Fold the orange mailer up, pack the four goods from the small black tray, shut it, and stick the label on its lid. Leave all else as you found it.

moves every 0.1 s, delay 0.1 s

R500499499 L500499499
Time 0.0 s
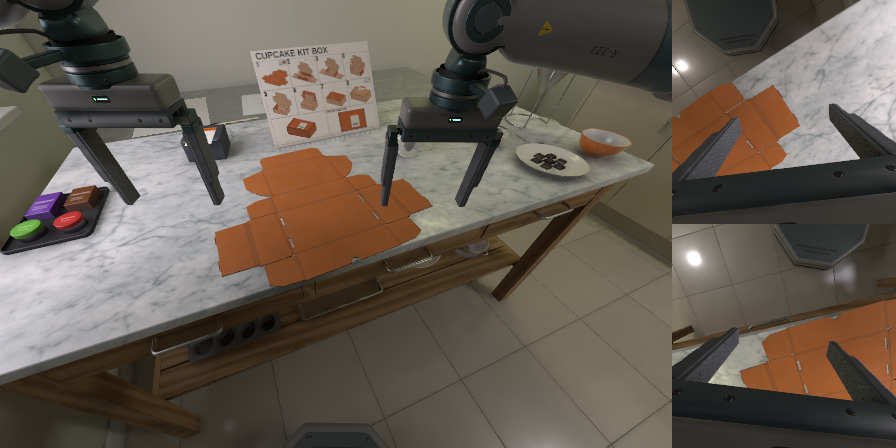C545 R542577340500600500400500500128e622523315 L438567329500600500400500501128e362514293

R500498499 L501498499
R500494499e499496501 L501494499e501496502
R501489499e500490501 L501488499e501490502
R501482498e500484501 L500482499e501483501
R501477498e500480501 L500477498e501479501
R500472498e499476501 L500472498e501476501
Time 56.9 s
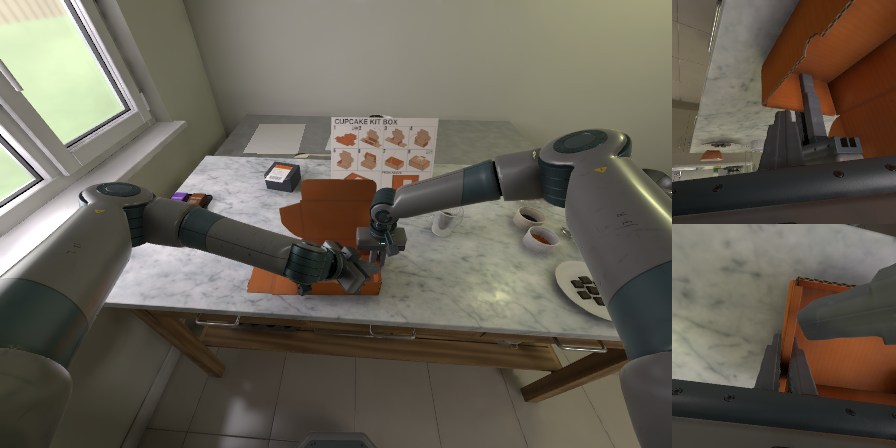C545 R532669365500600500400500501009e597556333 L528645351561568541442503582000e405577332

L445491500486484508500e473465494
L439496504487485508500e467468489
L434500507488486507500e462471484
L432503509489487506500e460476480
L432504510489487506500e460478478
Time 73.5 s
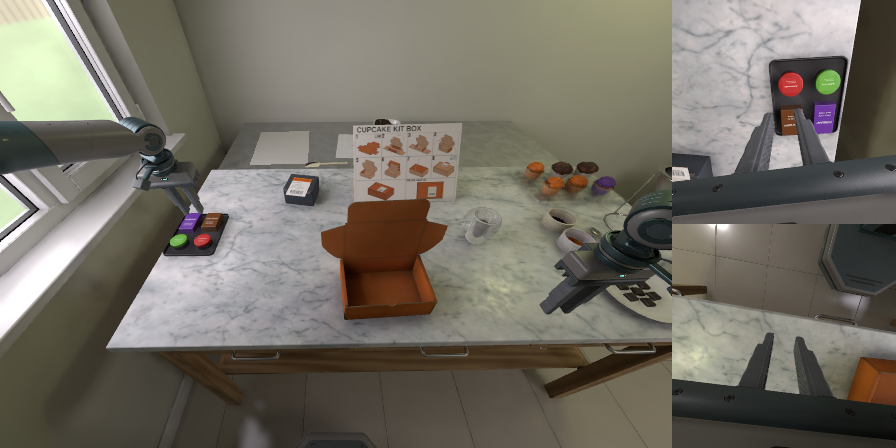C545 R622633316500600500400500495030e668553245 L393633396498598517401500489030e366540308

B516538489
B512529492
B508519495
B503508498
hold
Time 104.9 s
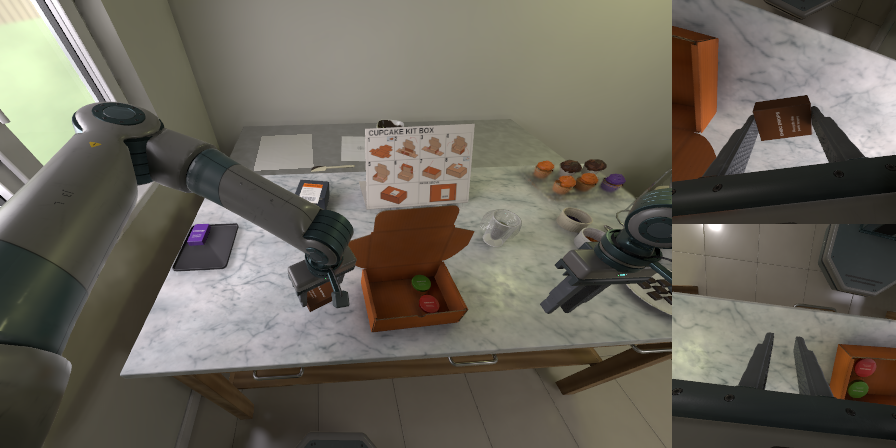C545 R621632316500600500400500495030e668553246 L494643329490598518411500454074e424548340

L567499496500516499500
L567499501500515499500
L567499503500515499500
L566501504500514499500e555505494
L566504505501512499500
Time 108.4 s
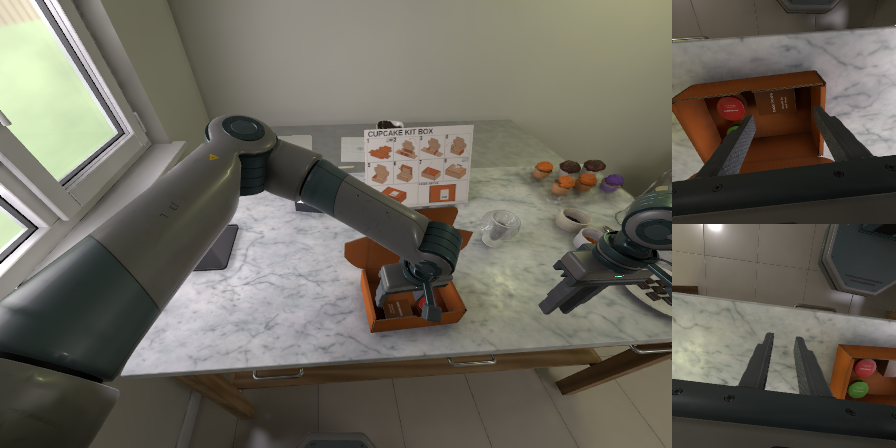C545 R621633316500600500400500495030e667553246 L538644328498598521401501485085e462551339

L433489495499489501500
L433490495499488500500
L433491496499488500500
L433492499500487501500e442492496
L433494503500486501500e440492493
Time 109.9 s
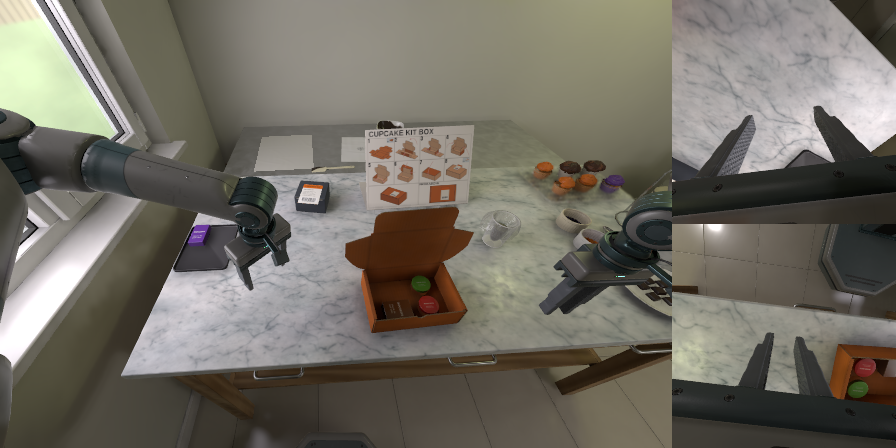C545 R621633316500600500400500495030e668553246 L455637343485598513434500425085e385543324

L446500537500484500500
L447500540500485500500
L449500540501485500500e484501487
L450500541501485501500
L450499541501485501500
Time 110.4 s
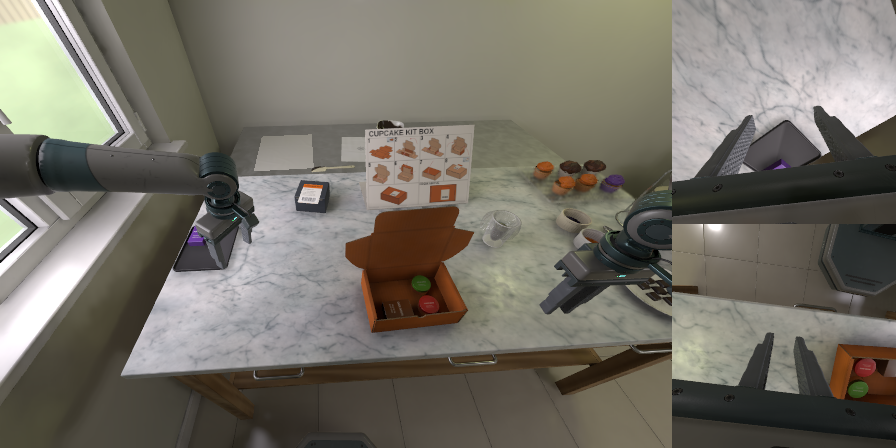C545 R622633316500600500400500495030e668553246 L431637360482598509455500411085e373544315

L450499541501485501500
L450499541501485500500
L449500541501485500500e503504503
L449500541501485500500
L450500541501485501500
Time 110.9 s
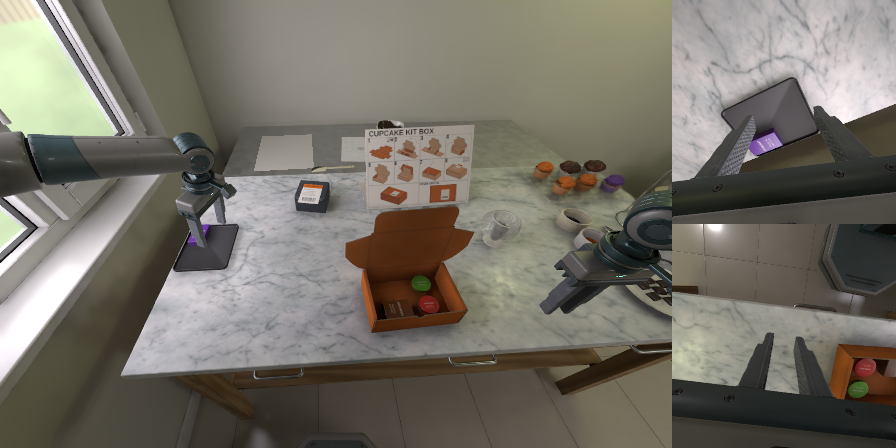C545 R622633316500600500400500495030e668553245 L409637379480598504477499403085e370546313

L451499541501485501500
L452503541501486501500
L454510539501487501500
L463524531501489501500
L477542519e524531517
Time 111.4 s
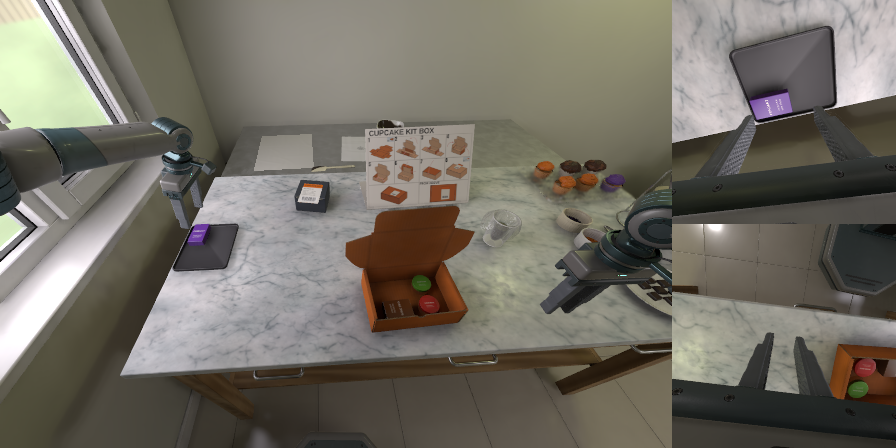C545 R622632316500600500400500495030e668553245 L388638397480598499500499400085e377550319

L489544508501497501500e518527511
L497530502
hold
L501501499
hold
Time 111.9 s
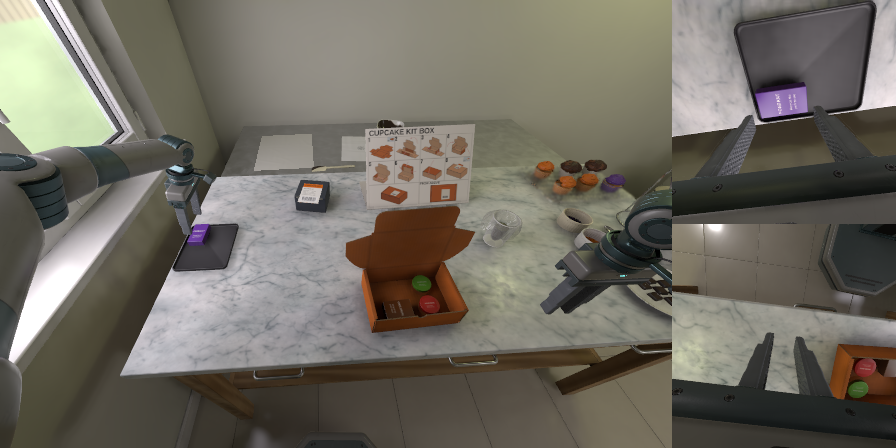C545 R622632315500600500400500495030e668553245 L382652403479598498506499400085e383559323

hold
hold
L500505499500500500513
L499512499
L499519499
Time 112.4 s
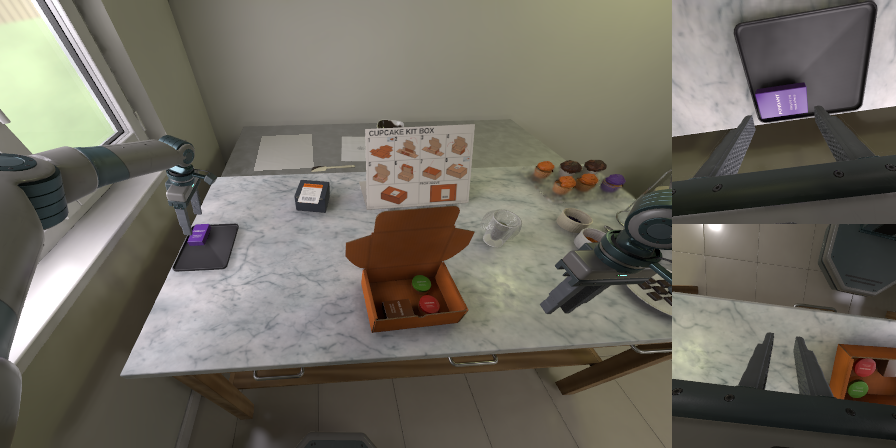C545 R622632316500600500400500495030e668553245 L382653403479598498506500400099e383559323

L499524499
L500525499
L500524498
L500519499
L500514499
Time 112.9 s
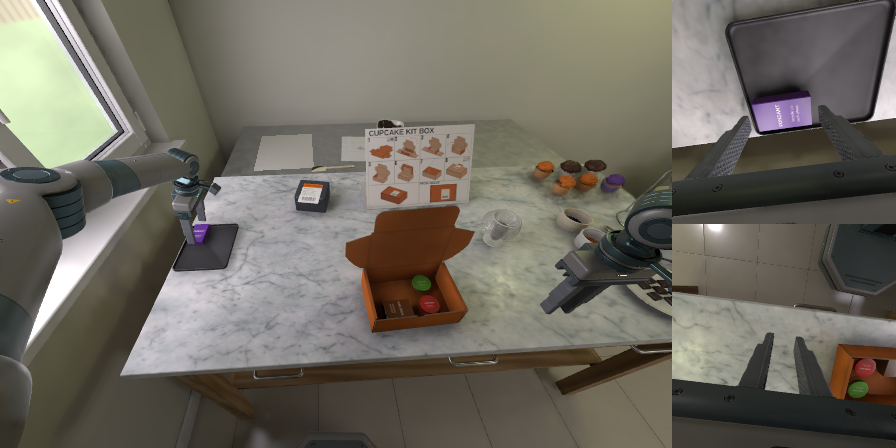C545 R622632316500600500400500495030e668553245 L382663403479598498506499400098e386566324

L499508499501500500500
hold
hold
hold
hold
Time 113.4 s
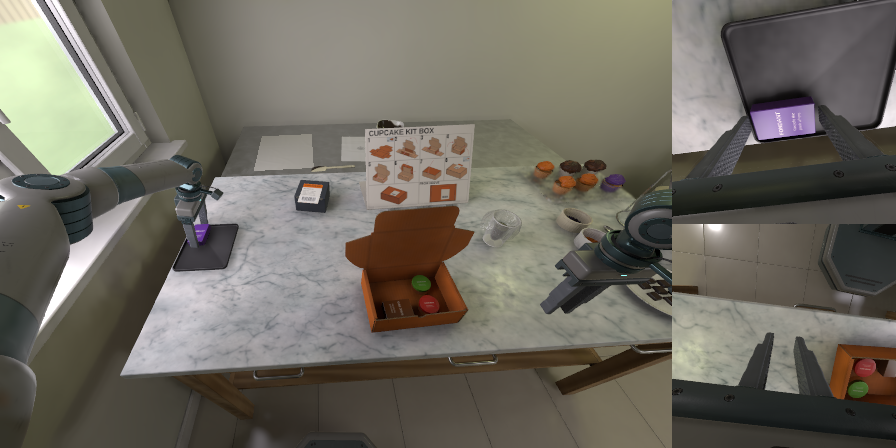C545 R622632316500600500400500495030e668553245 L382666403479598499506500400098e386569325

L499500498500500500460
L499500498499500500460
L499500498499500500460
L499500498500500500490
L499491498500500500490
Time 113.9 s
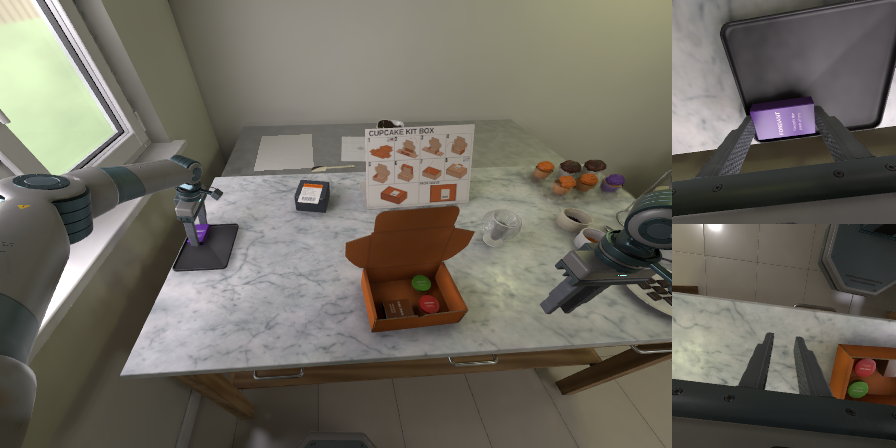C545 R622632316500600500400500495030e668553245 L382666403479598499506500400084e387569325

L499475498500500500490e497485501
L500456499e493473498
L500442499e492465498
L505438494500501500500
L513441487499504500500
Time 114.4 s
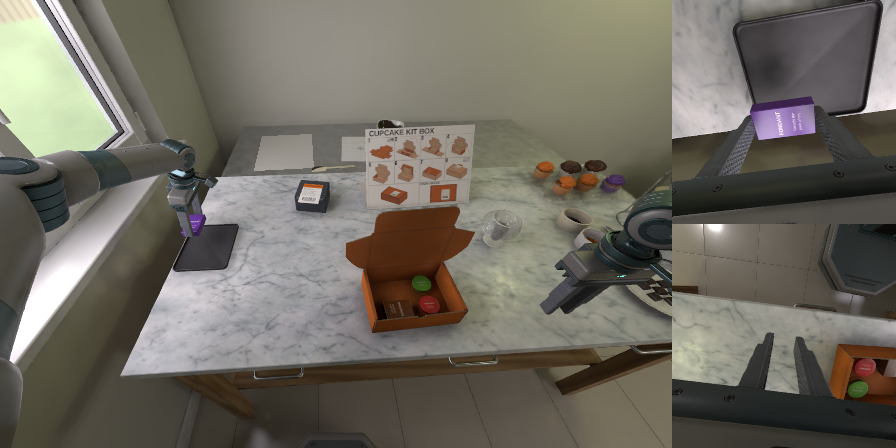C545 R622633315500600500400500495030e668553245 L382652403479598499506501400085e383560323

L525454478499508500500
L537473468499512500500
L546488461500514499500
L551496457499515499500e487488488
L552498457499515499500e493489493
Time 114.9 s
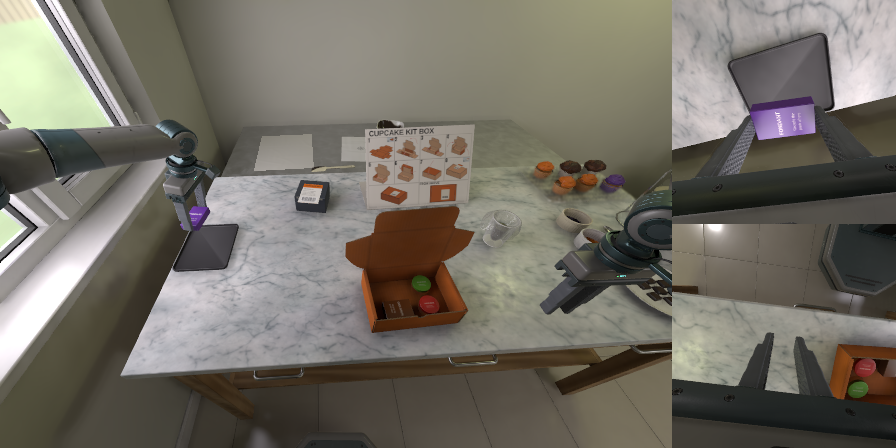C545 R622633316500600500400500495030e668553245 L396637391479598503490501400085e374548316

L552499456499516500500
L553499457499516499500
L553500457499516499500
L552500457499516499500
L552499456499516500500e511497509
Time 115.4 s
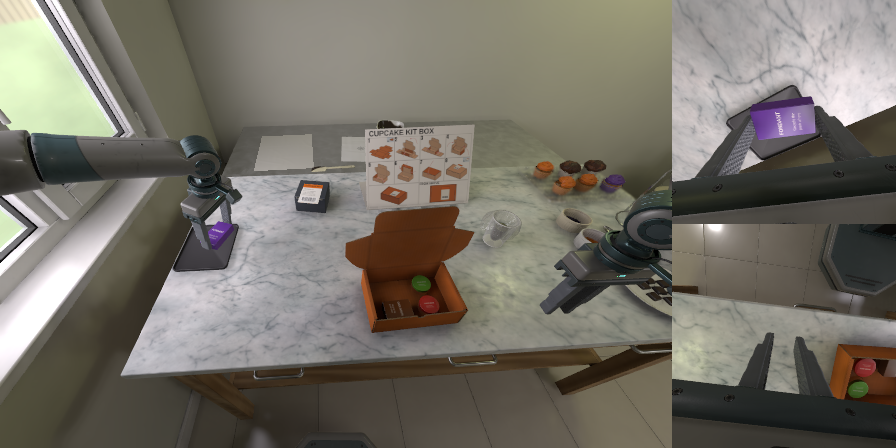C545 R622633316500600500400500495030e668553245 L419637373480598508467501406085e371544314

L552499457499516500500e515495512
L553499457499516500500e519495515
L554499459499516499500e522498517
L555499461499517499500e527499520
L556499463499517499500e534498523
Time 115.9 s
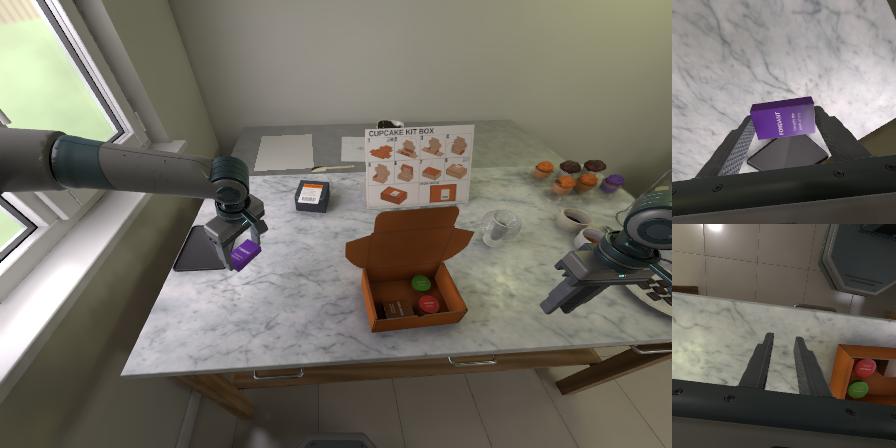C545 R622633316500600500400500495030e668553246 L442637355482598512445500417085e377542319

L558499466500518500500e541498526
L560498469500519500500e547498527
L561498472500520499500e551500526
L562499475499520499500e552501524
L562499477499520499500e557502522
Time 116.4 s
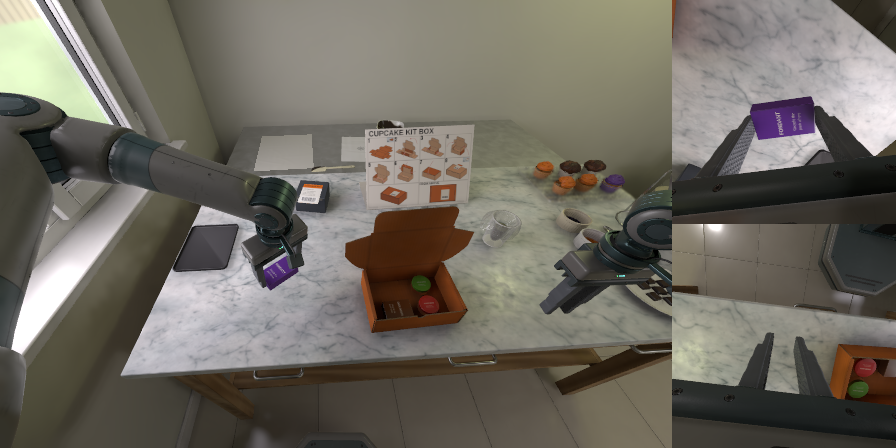C545 R621633316500600500400500495030e668553246 L468637341486598517423500436085e396542330

L563501481499520500500e559504521
L565501487500519500500e563503518
L566504495500518499500e563506514
L566506503500516499500
L564507510500515499500
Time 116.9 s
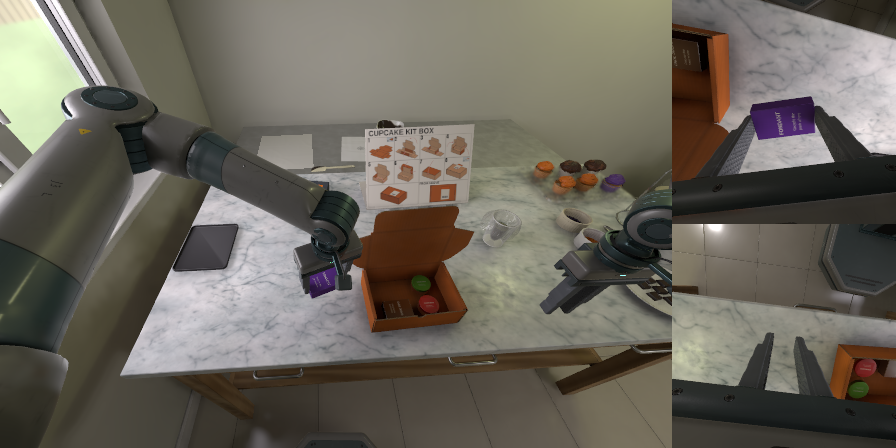C545 R621633316500600500400500495030e668553246 L497637336491598519408499461085e422542339

L563508515501513499500
L562509518501513499500
L562509519501512499500e552513500
L562510519501511499500e554512497
L562512517501510499500e553515495
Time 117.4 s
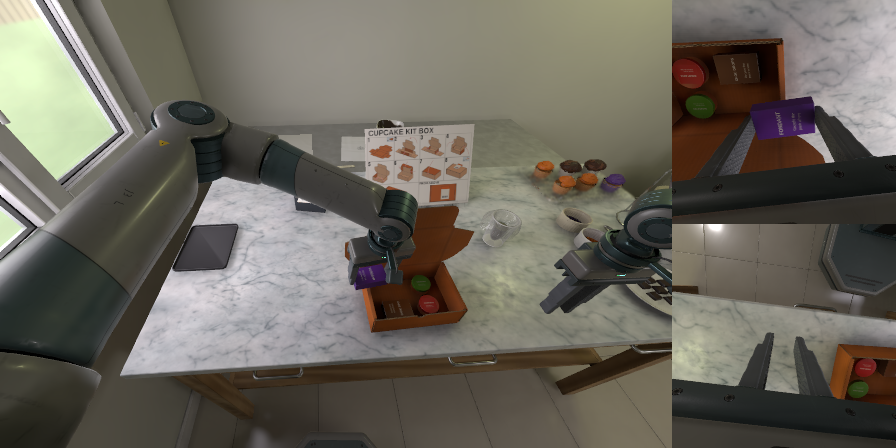C545 R621633316500600500400500495030e667553246 L526642343495598520402499480085e447548341

Re500499502 L550512513501507499500e544515494
L529507507
hold
hold
hold
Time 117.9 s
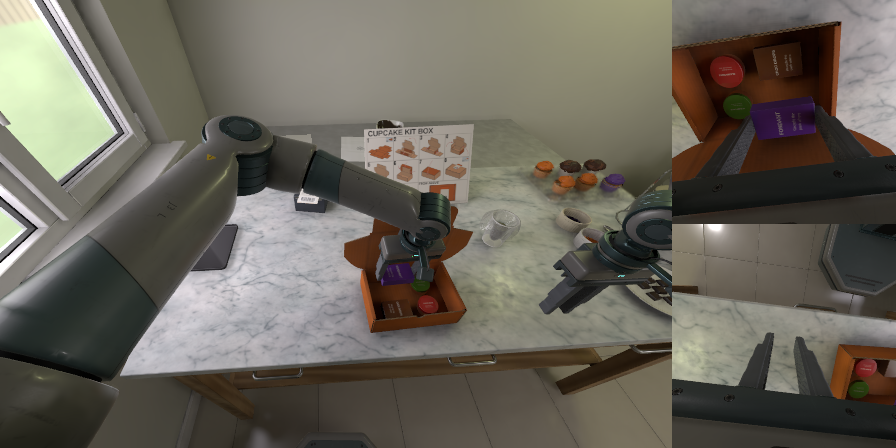C545 R621633316500600500400500495030e667553246 L542646347497598521401500488085e463553339

hold
hold
L499515501
L498531503
L498543504
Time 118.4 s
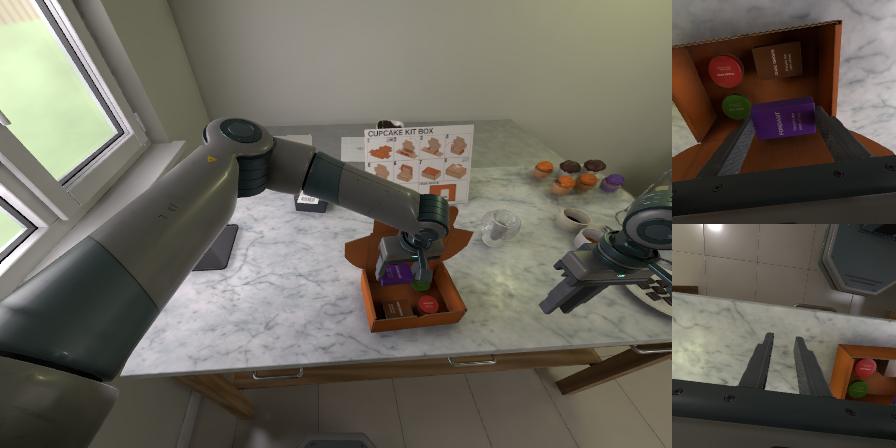C545 R621633316500600500400500495030e667553246 L542649348497598520401500488085e463553339

L498543505
L498536503e506524497
L499526500
L499516499
L499509498
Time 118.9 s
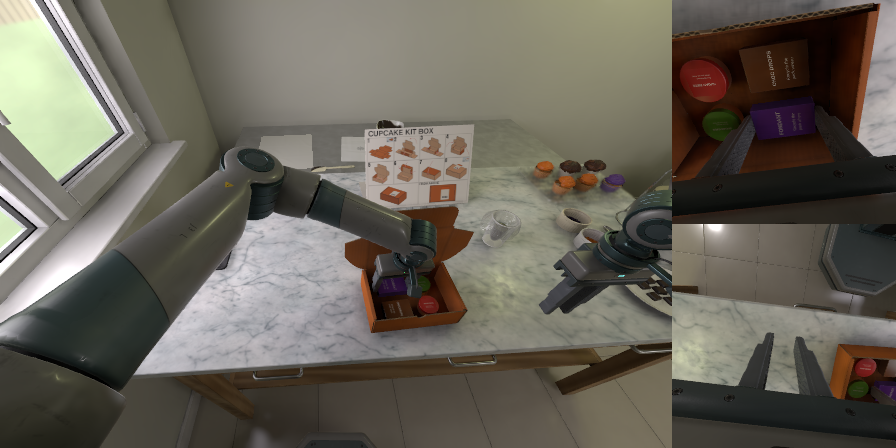C545 R621633316500600500400500495030e667553246 L542665349497598521401500488085e465565338

L499504499
hold
hold
hold
R491494507500493500526 L499500499500500500511
R482490514500485500500 L499496499
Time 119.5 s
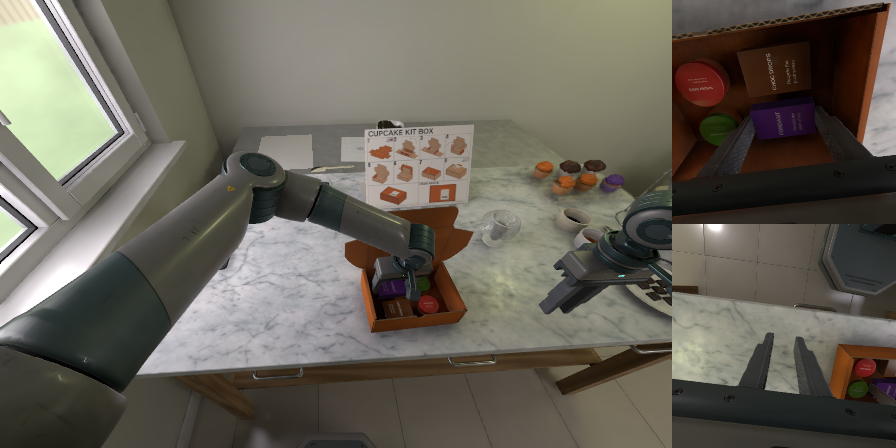C545 R621633316500600500400500495030e667553246 L542667349498598521401500488085e465567338

R476486520499480500500 L499479497
R474486522499479500500 L499458494
R474485522499478500500 L498442492500501500500
R475485521500478501500 L496439489499503500500
R475485521500478501500e487482535 L489445487497509501500e484461503
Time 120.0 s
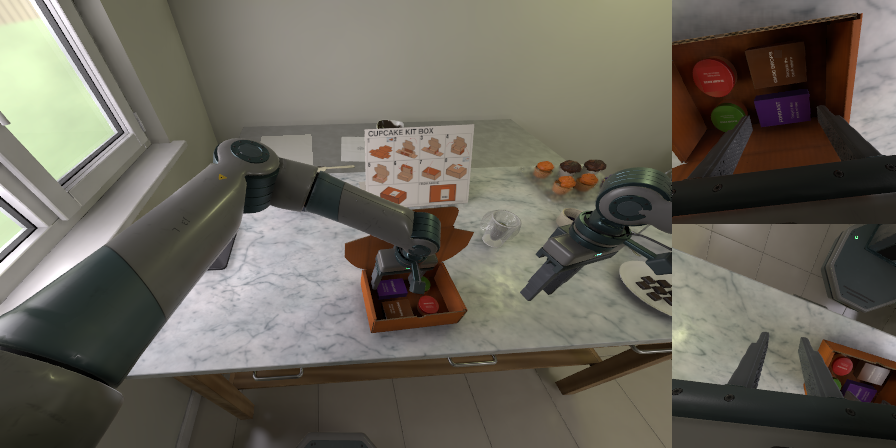C545 R612628324500600498405500468056e664547259 L542656347498598521401500488096e463560338

R475485521500479501500 L481454485495514501500e477465503
R475485522499479500500 L475463485494518501500
R475485522499479500500 L473470485494520501500
R474485522499478500500 L472474486494521501500
R475486521500478501500 L473475485493521502500
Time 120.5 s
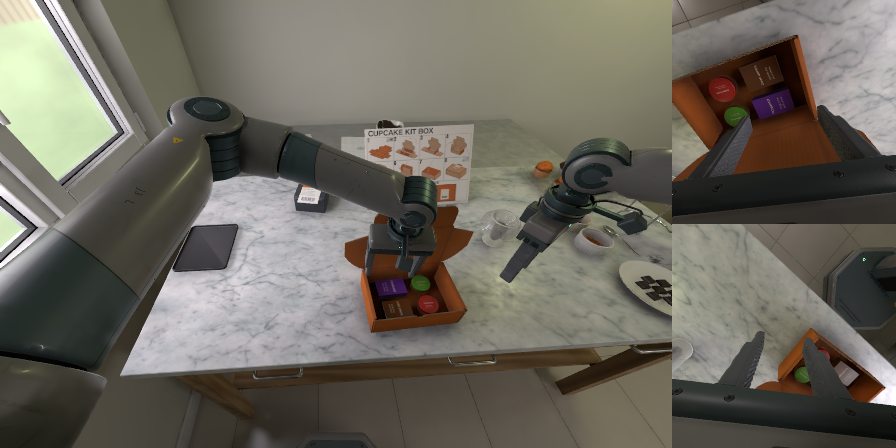C545 R601622334500600497421499439056e658539275 L534636342501599515400499509096e452545340

R475486521500479501500 L473475485493520502500
R477487520500480501500 L473474484493520501500
R483490513500486500500e485489521 L472475485493520501500
R491495506e492493511 L471475485494520501500
L472475485494520502500
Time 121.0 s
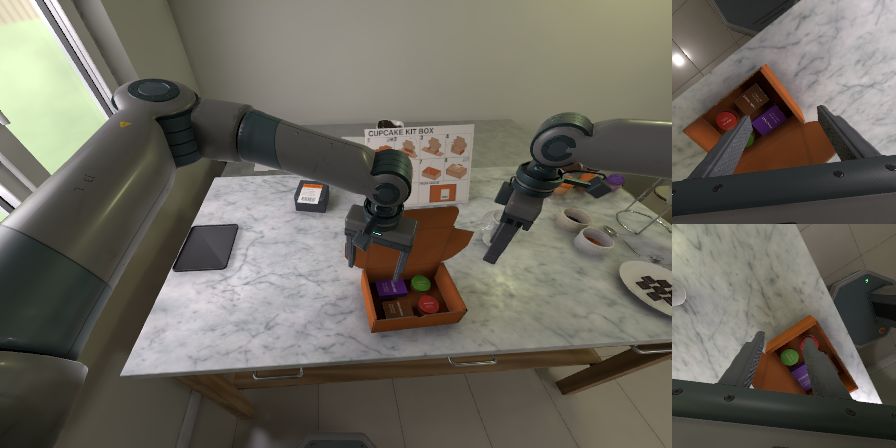C545 R592617343500600496443497418056e651534287 L523625336502600505408500540096e438540340

L474476485494519502500
L482483489495514501500
hold
hold
hold
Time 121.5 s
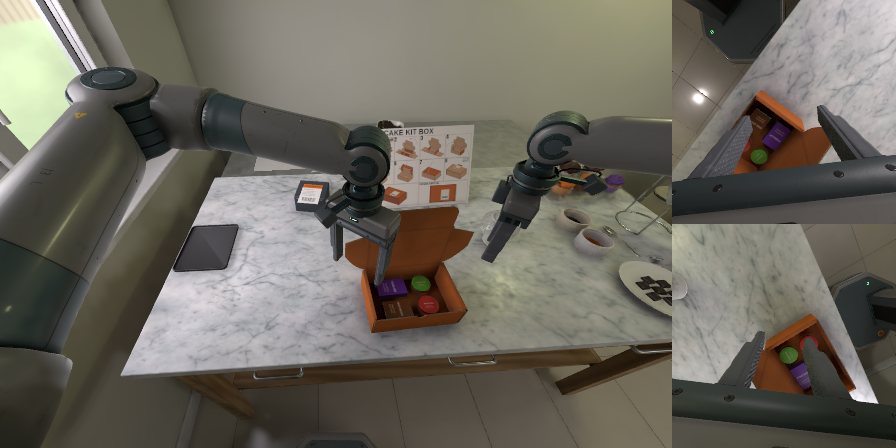C545 R591617344501600497445498417056e651534287 L514617331501600497421503561096e429537339

L499499499
hold
hold
R498498498
L498498499
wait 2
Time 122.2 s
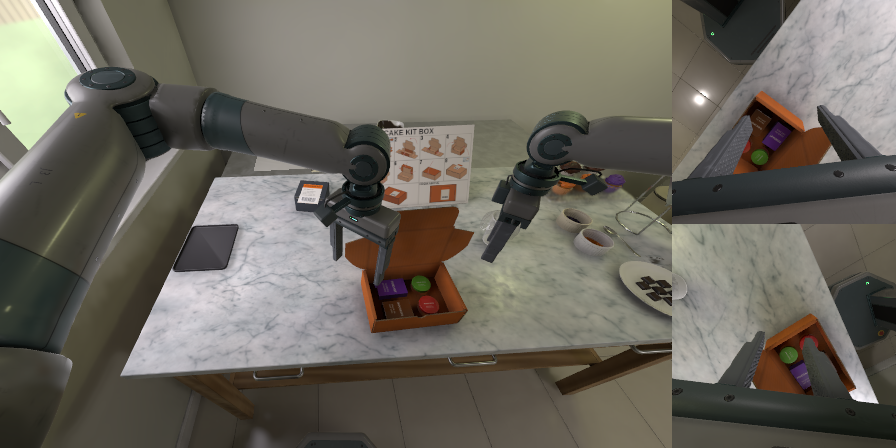C545 R591617344501600497444498417056e651533287 L513617331501600496421503561096e429536339

hold
B499500500
B491502498
B476505494
B461508490
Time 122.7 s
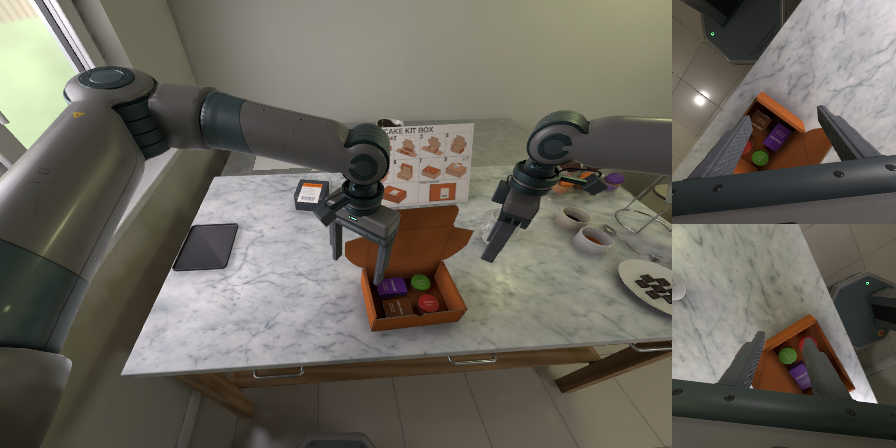C545 R591617343501600496445497417056e650533287 L513617330501600496421503561096e428536337

B454510489
B455510489
B463508491
B477505495
hold
